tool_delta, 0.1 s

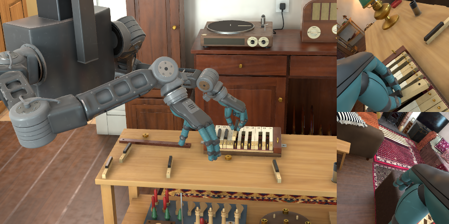R 55 673 1340, 0 100 0, 76 0 -64, 96, tips 15 -12 123, 21 106 124, 4 106 125, -13 107 122. L 230 926 2014, 4 100 7, -98 3 18, 7, tips 15 -35 124, 24 -56 126, 6 -57 125, -10 -42 56. Base. Camera 1019, -2 39 92, 100 4 0

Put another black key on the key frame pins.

R500500500 L500501508500500500493t501488496i499506498m499505497r500500501 B500500500
